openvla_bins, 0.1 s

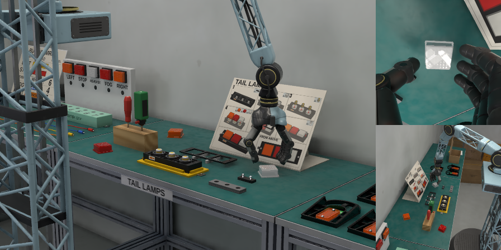R 272 105 2108, 2 97 24, 100 -4 8, 65, tips 0 -45 176, 30 43 178, 0 43 178, -30 43 178. Camera 669, 0 -97 -24

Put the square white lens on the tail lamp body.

128 134 129 128 128 128 109 128 128 128 128 128 128 128 128 128 128 128 128
